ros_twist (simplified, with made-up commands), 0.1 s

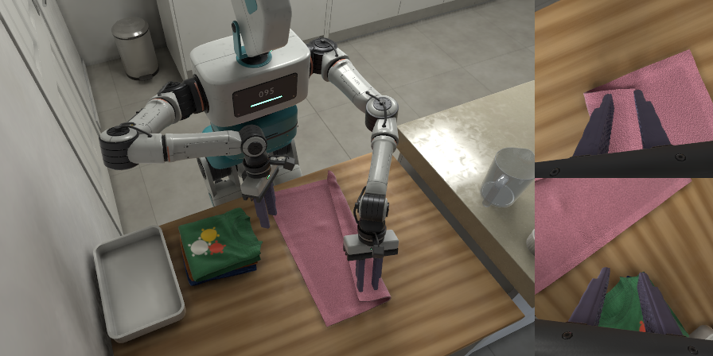R 425 -128 972, 24 3 -97, 66 -74 13, 40. L 680 44 870, 32 -9 -94, -31 -95 -1, 30. Base. Camera 1021 -394 1952, -57 26 -78, 43 90 -2

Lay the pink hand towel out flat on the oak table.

right_twist: {linear: {x: 0.000, y: 0.000, z: 0.000}, angular: {x: 0.00, y: 0.00, z: 0.00}}
right_gripper: {position: 0.040}
left_twist: {linear: {x: 0.002, y: -0.026, z: -0.072}, angular: {x: 0.15, y: -0.03, z: 0.00}}
left_gripper: {position: 0.030}
cmd_vel: {linear: {x: 0.000, y: 0.000}, angular: {z: 0.00}}
